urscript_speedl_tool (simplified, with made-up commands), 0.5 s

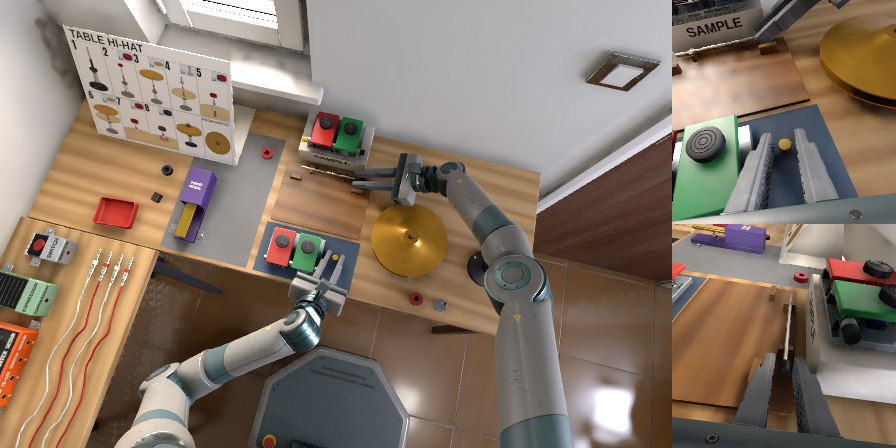R 75 1022 424, -83 52 21, 25 0 97, 21. L 7 1032 204, 28 63 73, 93 0 -36, 25. Base. Camera 1051, 1 96 28, 100 -1 0

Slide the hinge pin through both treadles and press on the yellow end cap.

right: speedl(in_tool([0.001, 0.001, 0.001, 0.00, 0.01, 0.00]), a=5)
right: rq_move(255)
left: speedl(in_tool([0.002, 0.000, -0.001, 0.00, 0.00, 0.00]), a=5)
left: rq_move(255)
set_base([0.000, 0.000, 0.000])
